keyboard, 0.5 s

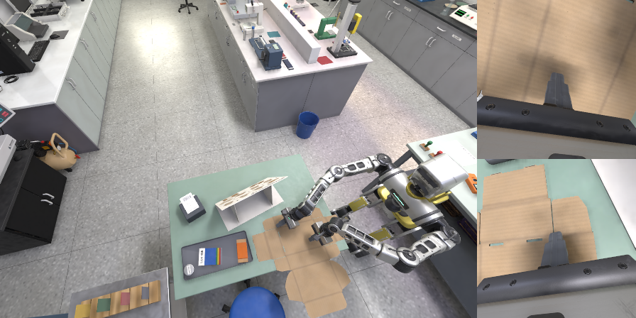R 224 1214 337, -57 79 -20, -32 0 95, 0. L 401 1214 259, -32 94 -12, -31 1 95, 0. Base. Camera 1241, -1 83 55, 100 1 0

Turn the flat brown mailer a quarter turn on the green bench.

R> d6 f13 w1 i1 l1 L> d4 f13 s1
